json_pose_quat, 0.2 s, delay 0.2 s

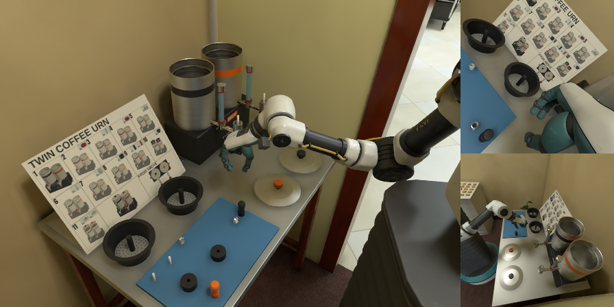R 459 -349 162, 0 0 -100, 99 -15 0, 28, tips 15 24 125, 24 67 126, 6 68 125, -10 40 66, -21 39 59. Base. Camera 390 397 833, 9 -76 -64, -99 -12 1
{"arm": {"position": [0.459, -0.349, 0.162], "rotation": [0.001, 0.758, 0.652, -0.001], "gripper": 0.028, "thumb": [0.015, 0.024, 0.125], "index": [0.024, 0.067, 0.126], "middle": [0.006, 0.068, 0.125], "ring": [-0.010, 0.040, 0.066], "little": [-0.021, 0.039, 0.059]}, "base": [0.000, 0.000, 0.000]}

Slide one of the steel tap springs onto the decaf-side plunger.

{"arm": {"position": [0.454, -0.302, 0.130], "rotation": [0.000, 0.645, 0.764, 0.000], "gripper": 0.011, "thumb": [0.016, 0.038, 0.121], "index": [0.023, 0.060, 0.124], "middle": [0.006, 0.061, 0.123], "ring": [-0.010, 0.040, 0.063], "little": [-0.021, 0.039, 0.057]}}
